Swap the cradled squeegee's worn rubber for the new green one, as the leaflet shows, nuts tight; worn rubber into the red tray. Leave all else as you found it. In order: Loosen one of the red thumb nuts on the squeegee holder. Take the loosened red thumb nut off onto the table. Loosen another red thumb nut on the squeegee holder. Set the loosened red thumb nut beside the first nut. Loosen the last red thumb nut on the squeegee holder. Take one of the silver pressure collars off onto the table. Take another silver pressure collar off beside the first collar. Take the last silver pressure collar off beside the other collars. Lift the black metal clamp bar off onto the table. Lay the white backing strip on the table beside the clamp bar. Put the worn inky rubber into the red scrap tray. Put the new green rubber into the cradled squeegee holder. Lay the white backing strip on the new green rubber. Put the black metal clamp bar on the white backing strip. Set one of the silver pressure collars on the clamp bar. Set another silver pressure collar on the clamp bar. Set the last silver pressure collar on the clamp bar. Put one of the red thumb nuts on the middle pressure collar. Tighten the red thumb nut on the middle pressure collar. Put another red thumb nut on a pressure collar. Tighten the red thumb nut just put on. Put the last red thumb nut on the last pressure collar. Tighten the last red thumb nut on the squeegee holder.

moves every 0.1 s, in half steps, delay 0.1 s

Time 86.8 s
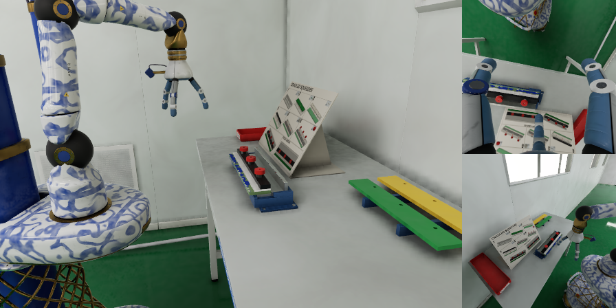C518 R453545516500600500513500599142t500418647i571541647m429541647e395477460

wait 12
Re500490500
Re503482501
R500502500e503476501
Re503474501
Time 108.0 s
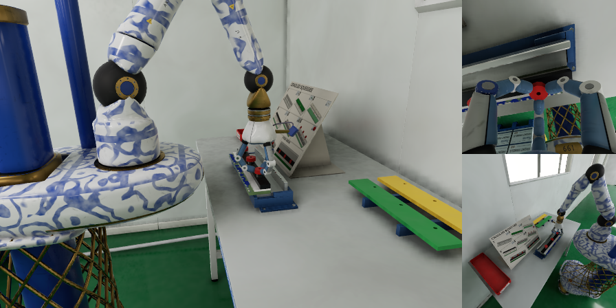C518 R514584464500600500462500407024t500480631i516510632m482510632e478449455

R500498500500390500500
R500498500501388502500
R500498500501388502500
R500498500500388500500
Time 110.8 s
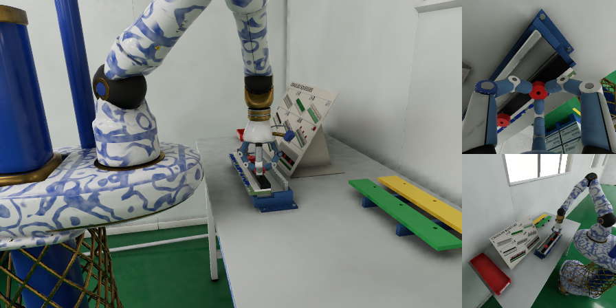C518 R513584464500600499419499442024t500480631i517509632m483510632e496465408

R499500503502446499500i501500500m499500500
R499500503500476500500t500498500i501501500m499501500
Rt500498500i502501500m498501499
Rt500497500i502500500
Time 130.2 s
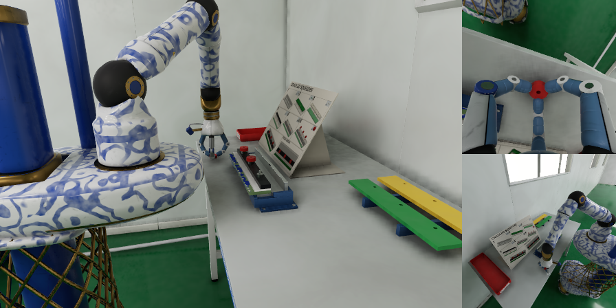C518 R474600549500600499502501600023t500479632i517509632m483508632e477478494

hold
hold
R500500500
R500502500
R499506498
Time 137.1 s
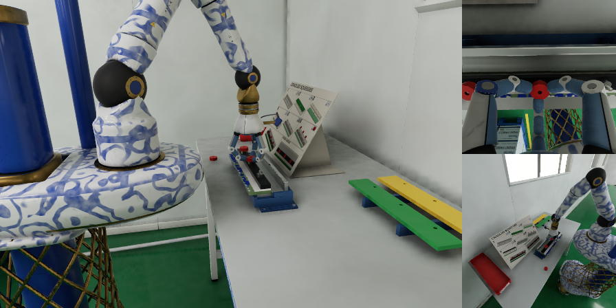C518 R508584492501600500480500402024t500480632i519512632m485508632e470452472

R501498496500386500500t500507496i489492493m511495493
R501498496498382501500t500508495i488492492m512495492
R501498497498382501500t500510495i486491491m514494491
R501498497500382500500t500510494i486491490m514494490
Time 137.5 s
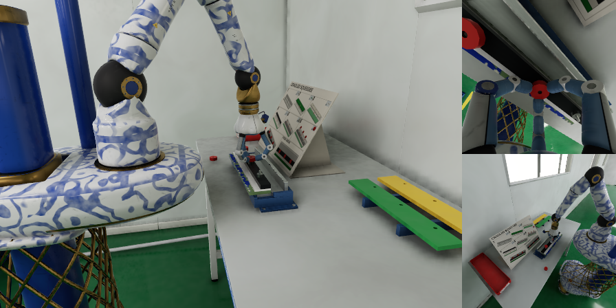C518 R508584491501600500560499420023t500480632i519511632m485508632e474452466

R503498497500380500500
R504498499500380500500
R504498499500382500500
R504498501500382500500
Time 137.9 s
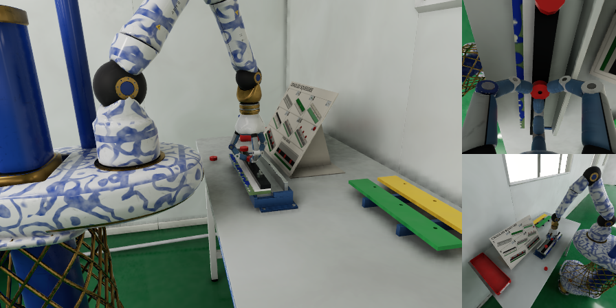C518 R508584491501600500600499495023t500480632i519511632m485508632e480452460

R504498501500382500500
R505498502500380500500e530508464
R503498503500380500500
R503498503500382500500
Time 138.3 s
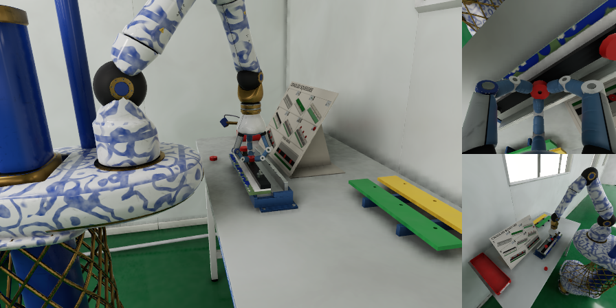C518 R509584491500600500567500574023t500480632i519511632m485508632e485454453

R502498506500382500500
R502498506500382500500
R502498506502382499500
R500498506502382499500
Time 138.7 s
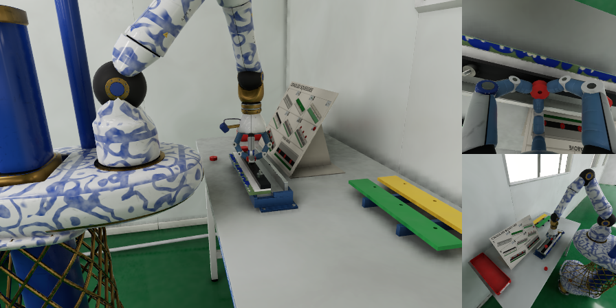C518 R510584491500600500486500599023t500480632i519511632m485508632e491456447

R500498506502382499500
R498498507500380500500
R498498505500380500500e530522464
R498496505500382500500
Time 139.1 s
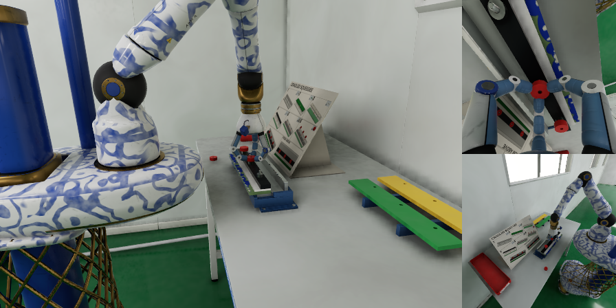C518 R509584492500600500415500553023t500480632i519511632m486508632e496460440

R498496505502382499500
R495496504502382499500
R495496504500380500500
R497496503499380498500e525530468
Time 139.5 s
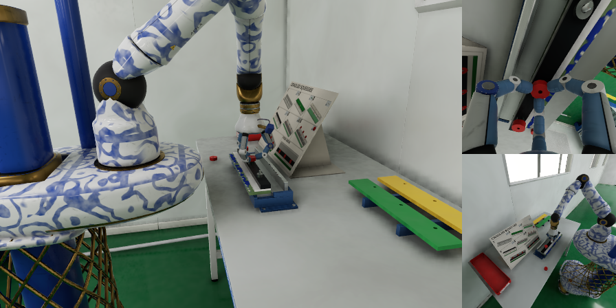C518 R508584492500600500405500469023t500481632i520511632m486508632e501465433

R496496501499380498500
R496496501500382500500
R496496501500394500500t500505497i492494495m508497495
R498498501500414500500t500499500i500499500m501500500
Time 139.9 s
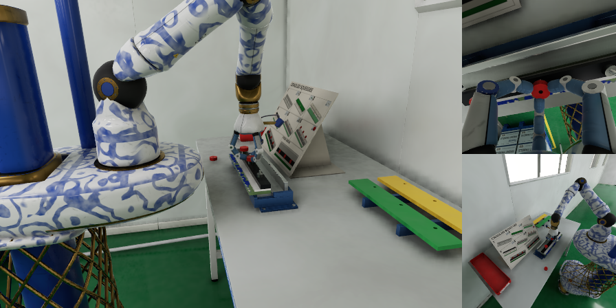C518 R508584492501600500460500408023t500481632i519512633m486509632e506471427

R498498501500442500500i501500500m499500500
R498498501500474500500t500497500i501500499m499500499
Rt500497500i502500499m499501499
R498500501t500497500i502500499m499501499
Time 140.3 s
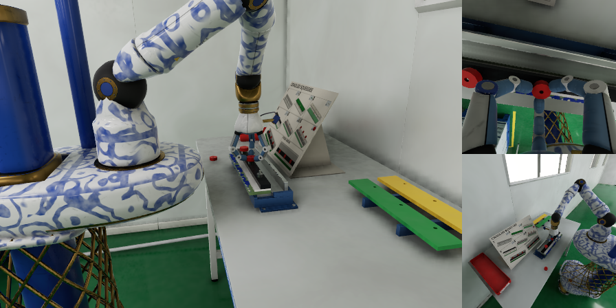C518 R508584492501600500485501401028t500479632i522514633m483510633e506473426

Rt500496501i504501500m494504500
Rt500496501i504501500m494503500
Ri502500500
R497500499i499499500
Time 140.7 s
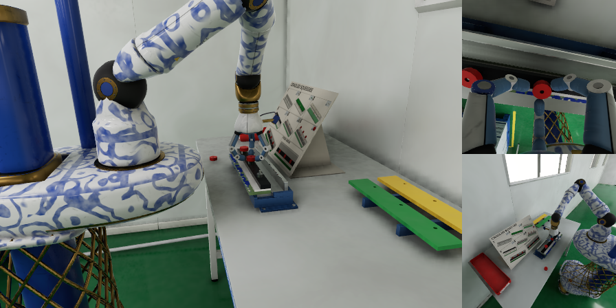C518 R508584492501600500485500401038t500474633i525515633m478513632e507473426

Ri497498500
hold
hold
hold
R500500500500524500500
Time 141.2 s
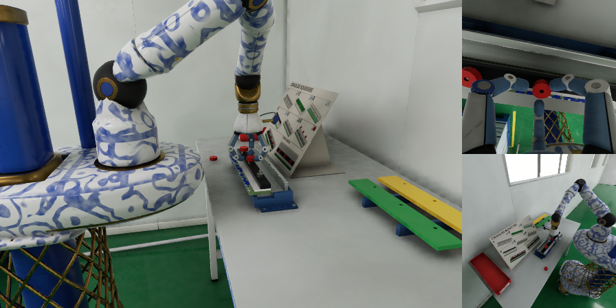C518 R507584492501600500485500401037t500474633i523513633m477513632e506473426

R500500500501554502500e494492508
R500500500501584502500
R500500500501604502500
R498500501500612500500
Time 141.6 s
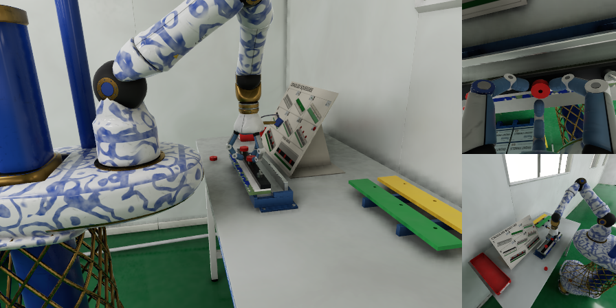C518 R508584492500600500434501424036t500474633i523513633m477513632e504469429

R500500500498614501500e481474526
R500498500501614502500
R500498500501614502500
R499500498501614502500
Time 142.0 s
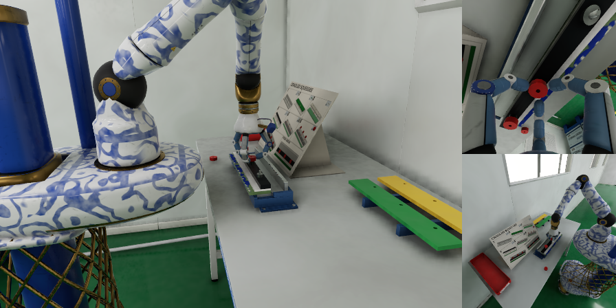C518 R507584492500600500400500498036t500474633i523513633m477513632e499463435

R502500499501616502500
R502500499499616503500
R500500500498614501500
R500498500500614500500
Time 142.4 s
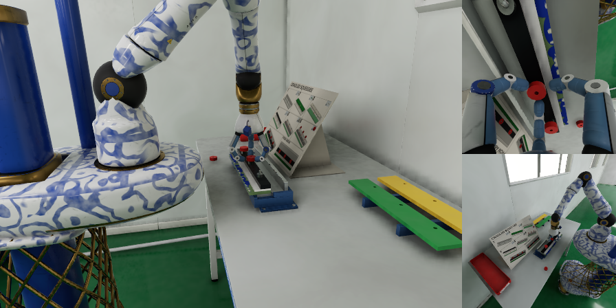C518 R508584492500600500433500574036t500474633i523513633m477513632e494458442

R500498500500614500500
R499500498501614502500
R502500499501614502500e481490526
R502500499498614501500
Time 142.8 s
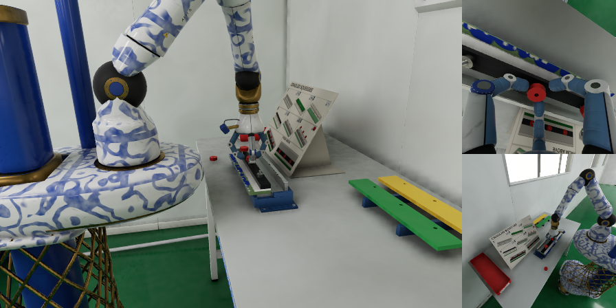C518 R508584492500600501510499599036t500474633i523513633m477513632e489455448

R502500499498614501500
R500500500500614500500
R499498498500614500500
R499498498500614500500
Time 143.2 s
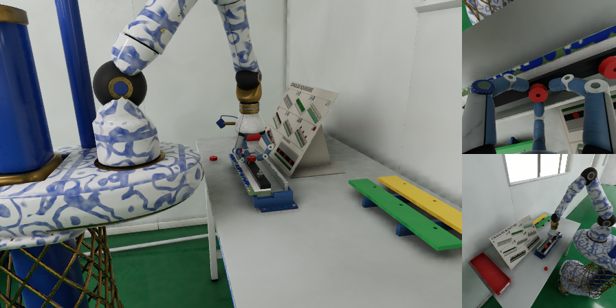C518 R508584492500600500581500558036t500474633i523513633m477513632e484453455

R502500499500614500500
R502500499500614500500
R502500499500614500500
R500500500500614500500e480498522
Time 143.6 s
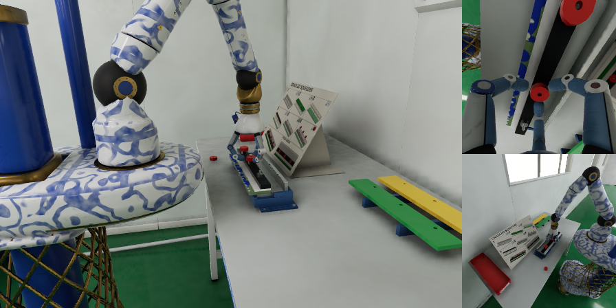C518 R508584492500600500598500478036t500474633i523513633m477513632e479452461

R499500498500614500500
R499500498500614500500
R500498500500614500500
R500498500500614500500
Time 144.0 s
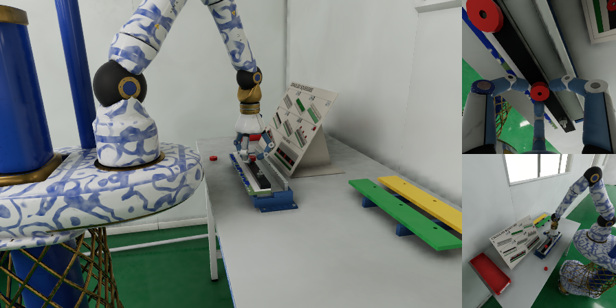C518 R508584492500600500548501412036t500474633i523513633m477513632e475452466

R499500498499614498500t500503500i497499500m502499500
R499500498499614498500t500505500i495498500m504497500
R500500500500610500500
R500500500500592500500t500504500i496497500m504498500e486504520
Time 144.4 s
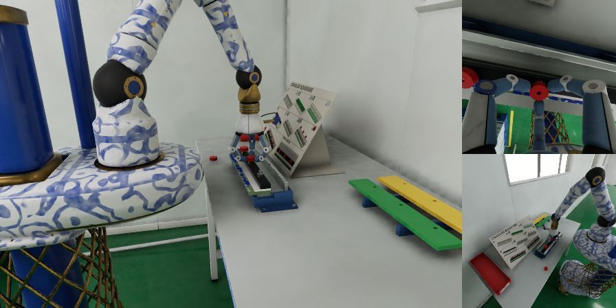C518 R508584492500600501467501405029t500478633i519511633m480511632e470453472

R500500500500570500500t500498500i496497500m504498500
R499500498500538500500i500500499m504498500
Rt500500499i498500499m500499500
Rt500504498i494498497m504498497
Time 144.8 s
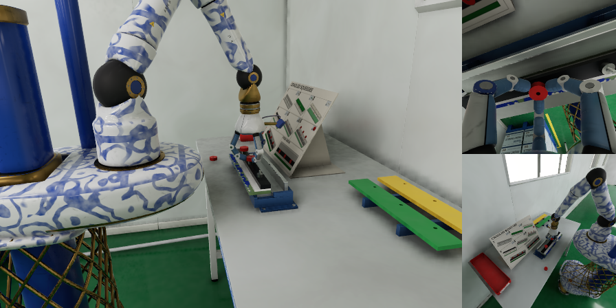C518 R508584492500600501439501421027t500476633i519510633m483510633e468453474

Rt500506497i492497496m506497496
R500500500500500500500t500506497i491496495
Rm507496496
R498498501500486500500
R498498501500462500500
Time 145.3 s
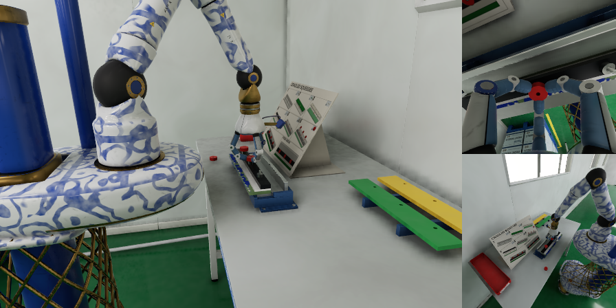C518 R508584492500600501442500419024t500479632i517509632m483509632e469453474

R498498501498434501500i491496495
R500498500500408500500t500506497i490495494m508496495
R500498500500392500500t500507496i489494493m509495494
R498498501500386500500m510495494
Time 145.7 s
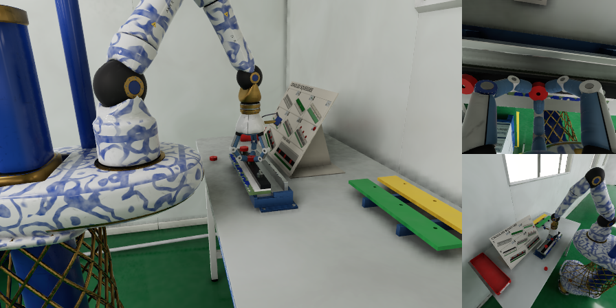C518 R508584491500600500499500400024t500479632i517509632m483509632e472452470

R498498501500386500500i489494493
R498498501500388500500
R500498500500388500500
R500498500500386500500
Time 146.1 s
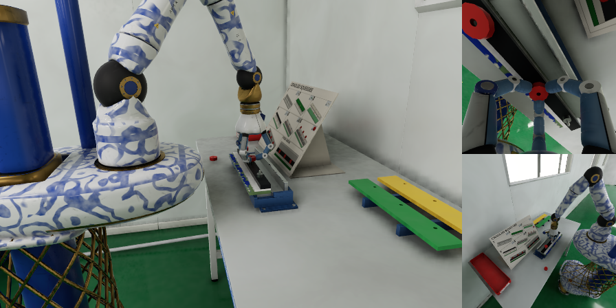C518 R509584492500600500573500432024t500479632i517510632m483510632e476452465

R498498501500386500500
R498498501500388500500
R500498500498388501500
R500498500498388501500
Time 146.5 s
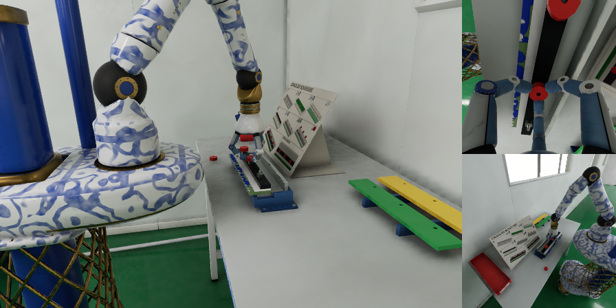C518 R509584492501600500600499508023t500479632i517510632m483510632e480452459

R498498501500388500500
R500498500500388500500
R500498500500388500500
R500498500500388500500
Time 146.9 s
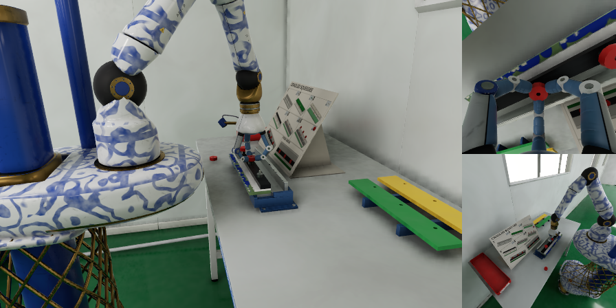C518 R509584492501600499561500579023t500479632i517509632m483509632e485453454

R500498500502388499500
R500498500502388499500
R500498500502388499500
R500498500500390500500
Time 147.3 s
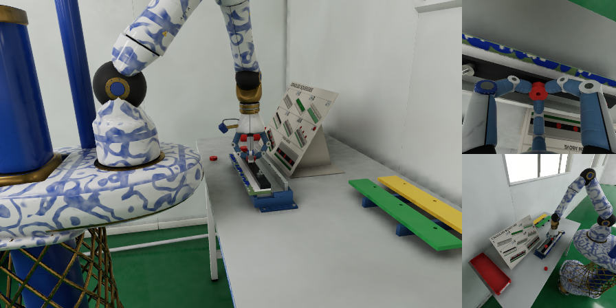C518 R509584491501600501483499599024t500479632i517509632m483509632e490455447

R500498500500390500500
R503498501499388498500
R501498502501388497500
R500498500502388499500
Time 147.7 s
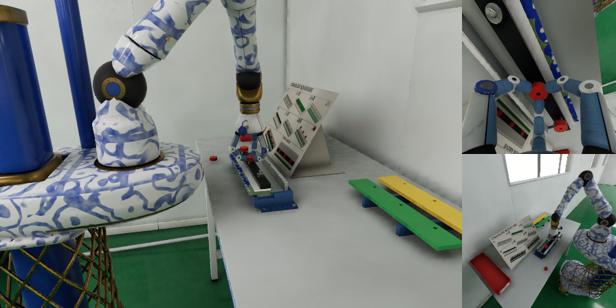C518 R508584491501600501417500555024t500479632i517509632m484509632e495459440

R500500500500388500500
R501500502500388500500
R501498502500386500500
R498500501502386499500
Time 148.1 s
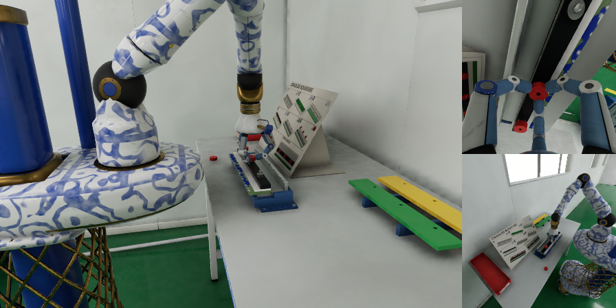C518 R508584491499600501403499476024t500479632i517509632m484509632e500464433

R498500501501388497500
R498500501499388498500
R499500503500398500500t500503498i494497496m505498497
R499500503500418500500t500500499i500499500m501500500
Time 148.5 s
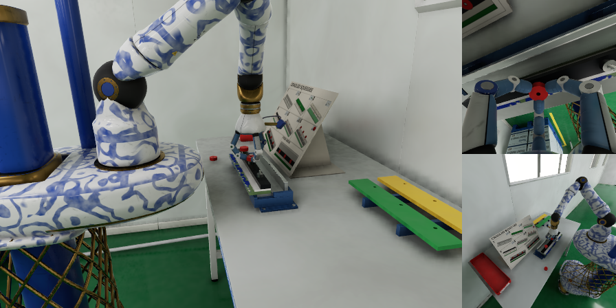C518 R509584491499600500450500413024t500479632i517510632m483510632e505470428

R498500501500448500500t500499500i501500500m499500500
R498500501500476500500t500498500i501500500m499500500
Rt500498500i501501500m498501500
Rt500497500i502501500
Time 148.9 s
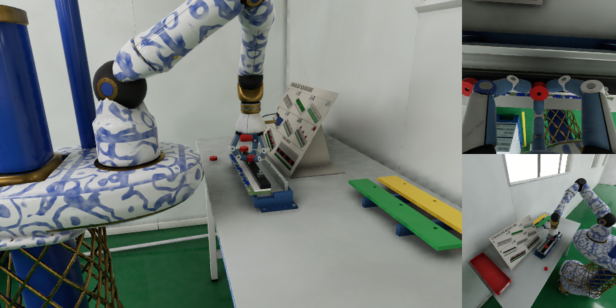C518 R509584491499600500472500404028t500477632i519511633m481510633e506471426

Rt500497500i504502499m497502499
hold
Ri502501500m497502500
R500500500500514500500
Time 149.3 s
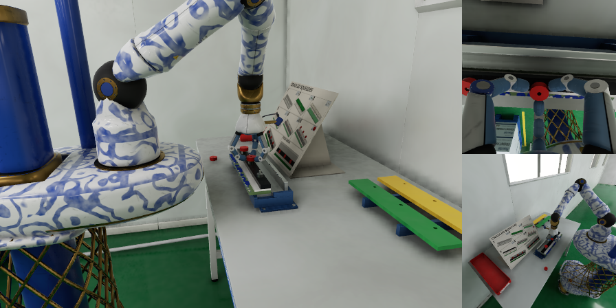C518 R508584491499600500472500404035t500474632i522513632m479512632e506471426

R500500500498540501500t500500501
R498498501498572501500
R498498501498600501500
R500500500498614501500
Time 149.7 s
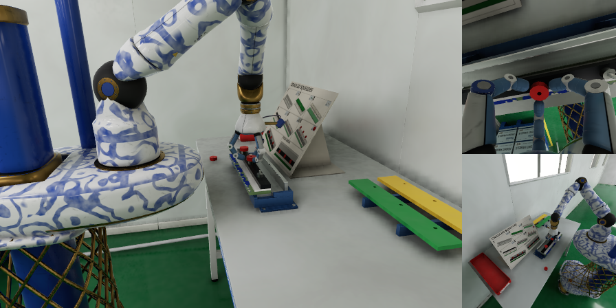C518 R508584491499600500430499428036t500474633i523513633m478513632e503467430

R500500500500620500500e480474526
R500500500500620500500
R500498500498620501500
R500498500498622501500
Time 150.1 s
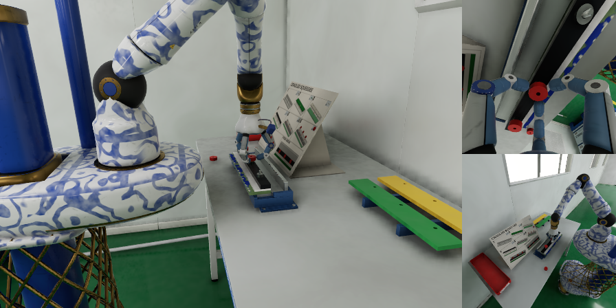C518 R508584491499600500400499508036t500474633i523513633m478513632e498462437

R500500500498622501500
R500500500498620501500
R500498500498620501500
R500498500498620501500
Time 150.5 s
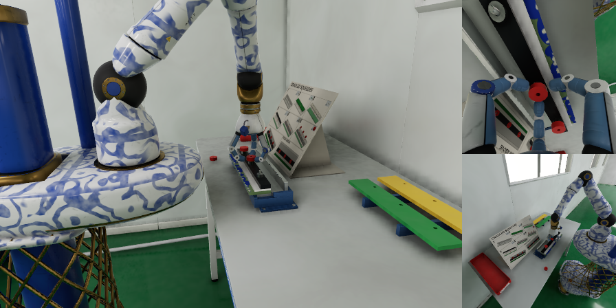C518 R508584491499600500444500583036t500474633i523513633m478513632e492457444

R500500500500620500500
R500500500500620500500
R500498500498620501500
R500500500498620501500
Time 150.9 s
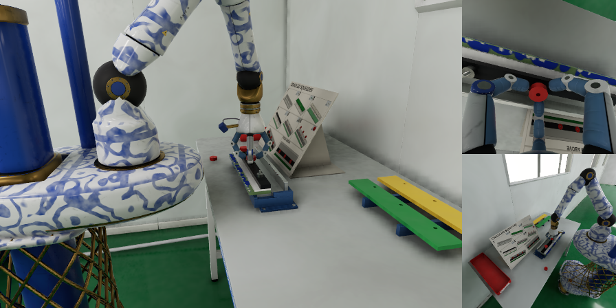C518 R508584491499600500529500596036t500474633i523513633m478513632e487454451

R500500500498620501500
R498500501499620498500
R500498500499620498500
R500498500500620500500e479496524
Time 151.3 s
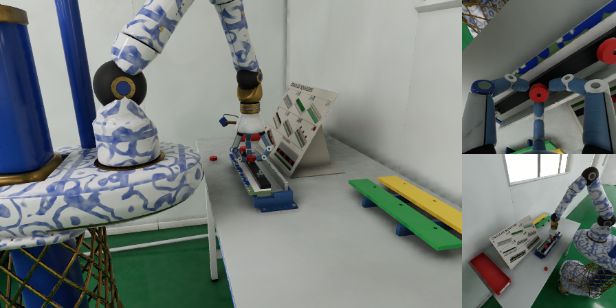C518 R508584492500600500592500538036t500474633i523513633m478513632e481452459

R500500500500620500500
R499500498498622501500
R500500500498620501500
R500500500499620498500
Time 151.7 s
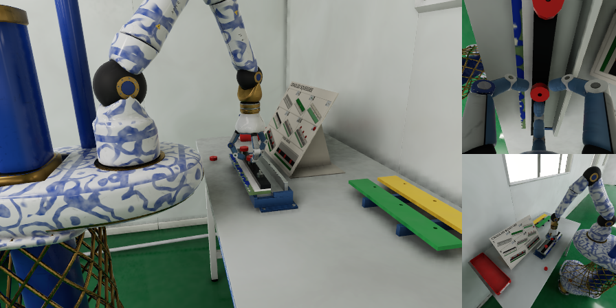C518 R508584492499600500588501452036t500474633i523513633m478513632e477452464

R499500498499620498500
R499498498499620498500
R499500498499620498500e479504524
R500500500500620500500t500505500i496498500m504498500
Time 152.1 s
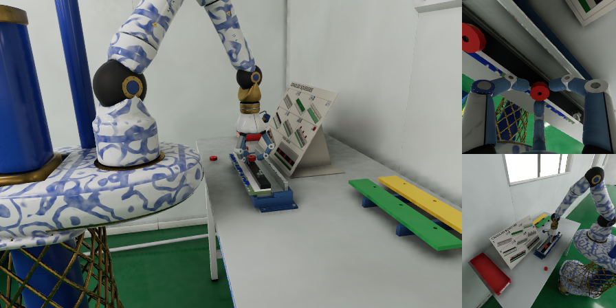C518 R508584492500600500518500402036t500474633i523513633m478513632e471452470

R501500497500620500500
R500498500497608499500t500505500i495498500m504498500
R500500500497586499500t500499500i496498500m504498500
R500500500500556500500i499500500m504498501
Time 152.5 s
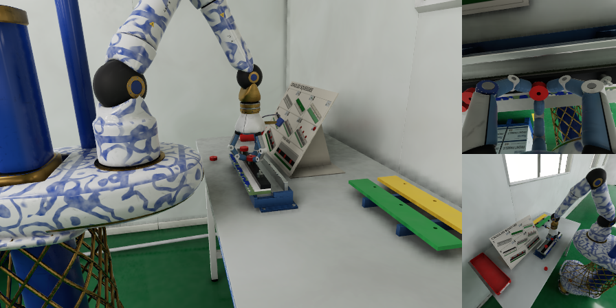C518 R508584492500600500444499417027t500478633i519511633m482511632e467454476

R499500498500526500500i500500499m504497500
R500500500t500503499i496498498m503498498
Rt500506497i492495495m506496495
Rt500508496i490494494m508495494
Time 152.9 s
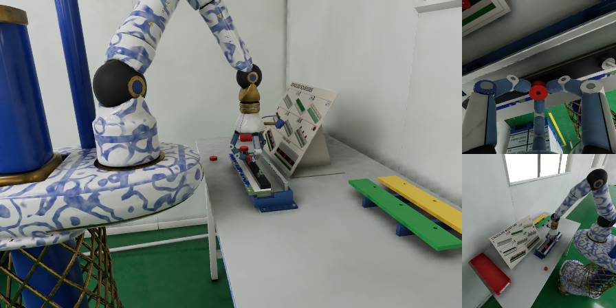C518 R508584492499600500435499424024t500478633i517510632m484510632e466454477

R502500499500486500500t500505497i493496496m506495495
R500498500500462500500t500505497i492495495m507495495
R500498500500434500500
R501498502500408500500t500506497i492494495m508495495
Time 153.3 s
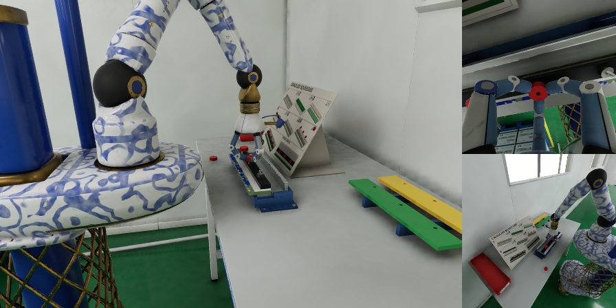C518 R508584492500600499457499410023t500479632i516510632m484510632e468453475

R501498502501392502500t500507496i491493494m510495494
R501498502501388502500
R498500501501388502500
R498500501503388501500
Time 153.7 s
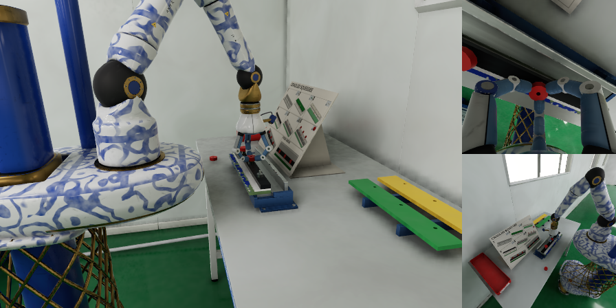C518 R508584491500600499535499406023t500479632i516511632m484510632e472452469

R498500501501386502500
R498500501501386502500
R498500501500388500500
R498500501500388500500
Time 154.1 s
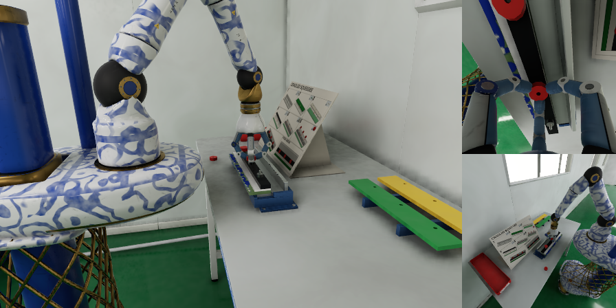C518 R509584491500600500593500462023t500479632i516511632m484510632e477452464

R496500499500388500500
R497498499501388502500
R497498499501388502500
R497500499501388502500
